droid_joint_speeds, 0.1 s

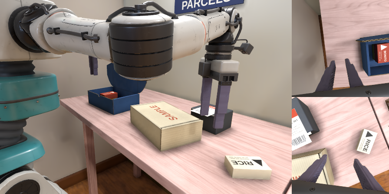R joints 127 103 -115 98 84 -102 47, 304 -584 915, 0 1 -100, -77 -63 -1, 81. L joints 93 33 -84 80 91 -98 35, 535 189 952, 0 0 -100, -21 -98 0, 30. Torso joints 327. Base. Camera -207 -701 1110, 80 54 -27, 56 -83 1

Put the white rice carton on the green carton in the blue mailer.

[-0.15, -0.07, 0.19, -0.97, -0.12, 0.07, -0.63, 0.36, 0.00, 0.00, 0.00, -0.01, 0.00, 0.00, -0.01, 0.77, 0.000, 0.000, 0.000, 0.00]
